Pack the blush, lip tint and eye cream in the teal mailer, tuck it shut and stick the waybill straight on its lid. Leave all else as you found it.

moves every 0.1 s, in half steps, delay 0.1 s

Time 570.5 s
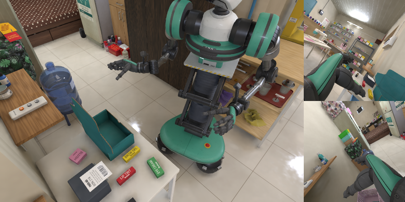C546 R444662464414527456452491587096t515488623i521606624m504606625r487607622l472604602e528677537 L558664379402509482487539591096t515512623i521394624m504394625r487393622l472396602e660674469

hold
Lm500502500
Li498500500m500519499r500511501l500502501
Li496500500m500544485r500542494l502524507
Li495500500m502554462r502563467l506554496
Lm502539457r503549448l507560467
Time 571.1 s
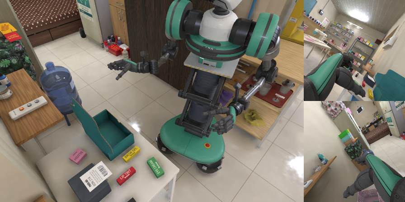C546 R444662464414527456452491587096t515488623i521606624m504606625r487607622l472604602e528677537 L558664379402509482487539591085t515512623i518395624m504430616r487426619l473413608e660674469

Li498500500m502515471l504536455
Lm501504488l501509467
Lm500501494l500499486
Lm500500496r500499495l501500495
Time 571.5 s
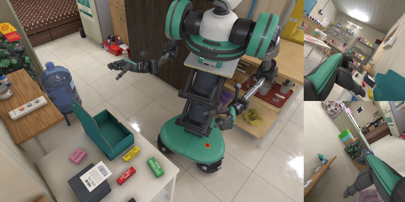C546 R444662464414527456452491587096t515488623i521606624m504606625r487607622l472604602e528677537 L558664379402509482487539591071t515512623i515395624m506457578r490461571l478462564e660674469

R500494500e512498495 L500494500l501499497
R500480500e531492485 L500480500r500500498e501484498
R502464501e542478478 L502464501r500500499e503470497
R502452501499500502500e543468474 L502452501e503460497
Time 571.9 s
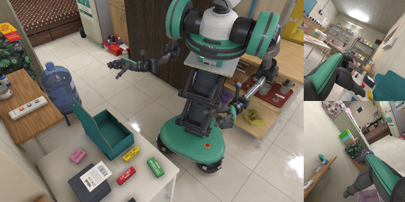C546 R444658464414527456452490587096t515488623i521606624m504606625r487607622l472604602e533676535 L558659379402509482487539591072t515512623i515394624m506456575r490460567l479461560e661671469

R500444500e539464473 L502444501e501458498
R500450500e532462478 L500450500e501460498
R501456498e526462482 L498456499e500460500
R501462498e522460487 L498462499e500460500
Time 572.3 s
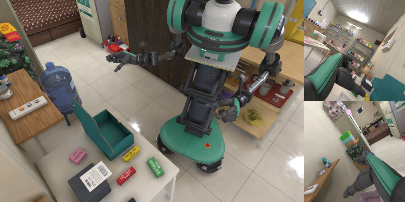C546 R445647464414526456452491587096t515488623i521606624m504606625r487607622l472604602e540668530 L559648379402509482487539591072t515512623i515394624m506456575r490460566l479461560e661662469

R500462500e522458487 L500462500e500460500
R500460500e523458485 L500460500e500458500
R500458500e526458482 L500460500e501458498
R498466499501500498500e528456482 L500466500e501458498
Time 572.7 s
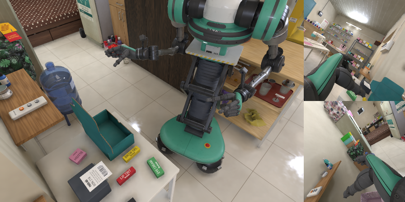C546 R444638464414526456452491587096t515488623i521606624m504606625r487607622l472604602e545659527 L558640379402509482487539591072t515512623i515394624m506456575r490460566l479461560e661654469

R500480497e529460485 L500480500e503462497
Re523478488
hold
hold
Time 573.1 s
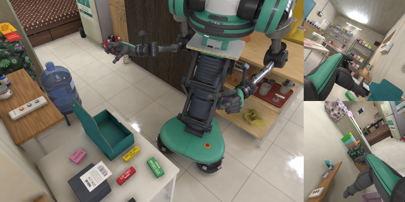C546 R445636464414527456452490587096t515488623i521606624m504606625r487607622l472604602e549653524 L559638379402509482487539591072t515512623i515394624m506456575r490460566l479461560e661649468

hold
hold
hold
Re483502514
Re475502520
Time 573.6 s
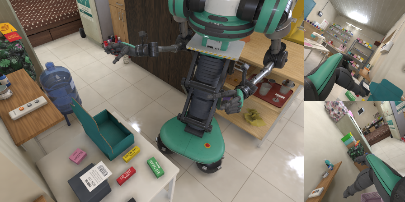C546 R444636464414527456452491587096t515488623i521606624m504606625r487607622l472604602e549654524 L558638379402509482487539591072t515512623i515394624m506456575r490460566l479461560e661649468

R499500502
L500500500
hold
hold
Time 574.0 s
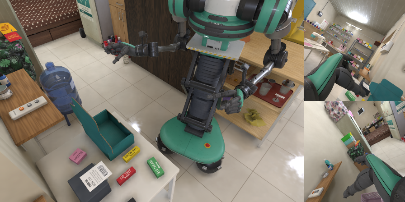C546 R444636464414527456452491587096t515488623i521606624m504606625r487607622l472604602e546654527 L558638379402509482487539591072t515512623i515394624m506456575r490460566l479461560e661649468

hold
hold
B500501498
B501502493
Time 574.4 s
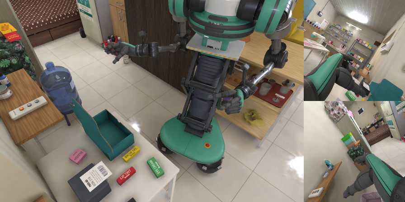C546 R444636464414527456452491587096t515488623i521606624m504606625r487607622l472604602e546654526 L559638379402509482487539591072t515512623i515394624m506456575r490460566l479461560e661649468

B502504487
B503505480
B504508473
B505510466
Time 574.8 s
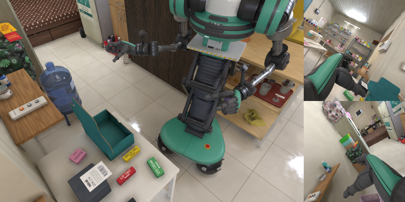C546 R444636469412527460456491590096t515488623i521606624m504606625r487607622l472604602e548654526 L555638379401509486491539592072t515512623i515394624m506456575r490460566l479461560e662649464

B506511459
B507512453
B508514448
B509516442
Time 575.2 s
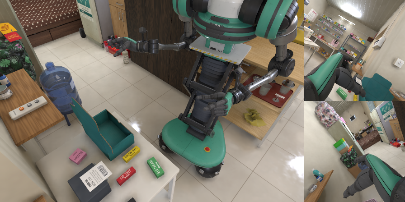C546 R446636482408527471468491594096t515488623i521606624m504606625r487607622l472604602e555654526 L544638379400509499502539592072t515512623i515394624m506456575r490460566l479461560e661649451

B509517437
B510519433
B511520429
B512521424
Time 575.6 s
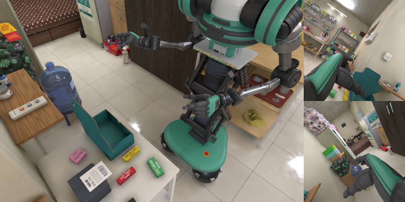C546 R452636503404527492489491599096t515488623i521606624m504606625r487607622l472604602e570654522 L526637381402509520522539589072t515512623i515394624m506456575r490460566l479461560e655649425

B512521421
B513522419
B513522417
B514523414
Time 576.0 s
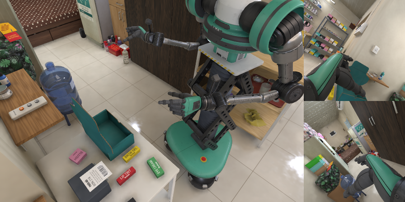C546 R464636525405527515513491599096t515488623i521606624m504606625r487607622l472604602e583654515 L507638389410509543543539582072t515512623i515394624m506456575r490460566l479461560e642649400

B514523413
B514524413
B513523414
B513523414
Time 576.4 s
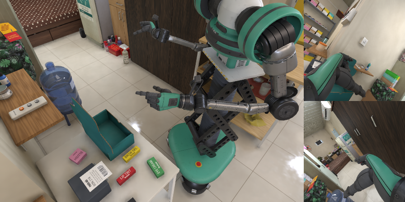C546 R480636542411527536535491593096t515488623i521606624m504606625r487607622l472604602e592654507 L491638400422509562560539570072t515512623i515394624m506456575r490460566l479461560e628649383

B513523415
B513523416
B513522419
B513521422
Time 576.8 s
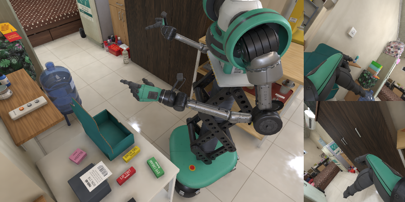C546 R504636557424527559559491580096t515488623i521606624m504606625r487607622l472604602e604654492 L475638418442509581577539551072t515512623i515394624m506456575r490460566l479461560e600649362

B512520425
B511519429
B510518433
B509517438
